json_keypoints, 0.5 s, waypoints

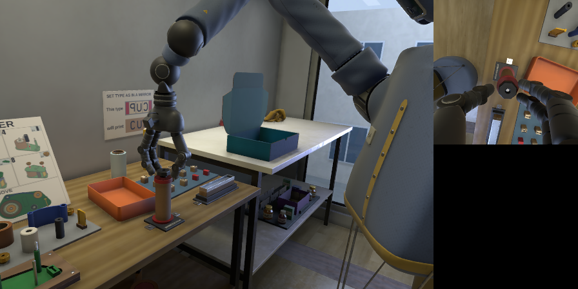R 696 1 162, 0 0 -100, 94 -34 0, 45, tips 0 -34 177, 15 34 178, -15 33 178. Camera 460 765 438, 12 -96 -25, -99 -14 5
{"arm": {"points": [696.3, 1.2, 281.6, 665.4, 12.2, 161.6, 726.8, -10.1, 161.5], "thumb": [0.0, -34.3, 176.8], "index": [15.2, 33.7, 178.1], "middle": [-15.2, 33.4, 178.4]}}

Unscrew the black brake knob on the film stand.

{"arm": {"points": [699.6, 4.4, 281.1, 690.8, 35.7, 161.0, 707.0, -27.6, 161.1], "thumb": [0.0, -34.2, 176.9], "index": [15.2, 33.3, 177.9], "middle": [-15.2, 33.4, 178.5]}}
